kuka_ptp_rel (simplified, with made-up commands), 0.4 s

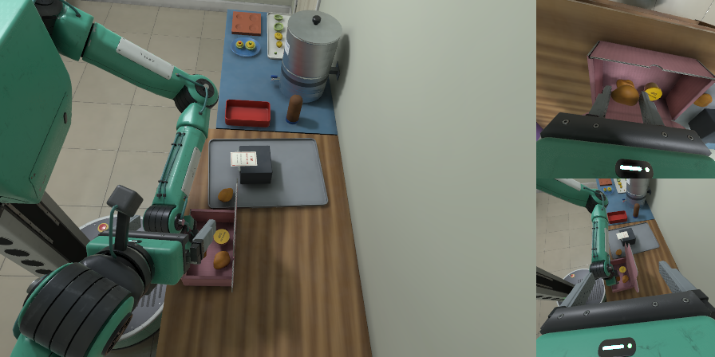R joints 46 63 -11 127 -66 85 -29, 441 -248 560, 21 72 -66, 98 -12 18, 110. L joints 58 2 -98 98 40 -89 -80, 430 -120 110, 29 1 -96, 0 100 1, 48. Torso joints 763. Base. Camera 540 -466 1043, 8 54 -84, 100 -1 9

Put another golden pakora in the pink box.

R: PTP_REL {A1 -0.08, A2 0.04, A3 0.07, A4 0.01, A5 0.03, A6 -0.02, A7 -0.04}
L: PTP_REL {A1 -3.31, A2 0.28, A3 -3.00, A4 -5.26, A5 -3.57, A6 6.15, A7 -1.31}
L: GRIP(44.8)
